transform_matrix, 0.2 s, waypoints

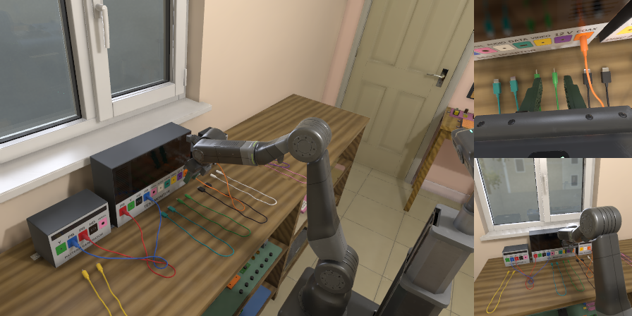R 672 -12 103, 43 -2 -90, -5 -100 0, 32. Base. Camera 7 811 851, 42 -74 -52, -83 -55 11
matrix: 0.903 -0.055 0.426 0.672 -0.052 -0.998 -0.019 -0.012 0.426 -0.004 -0.905 0.103; gripper: 0.032
base: 0.000 0.000 0.000

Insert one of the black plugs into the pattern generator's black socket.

matrix: 0.909 -0.012 0.418 0.656 -0.010 -1.000 -0.006 -0.066 0.418 0.001 -0.909 0.094
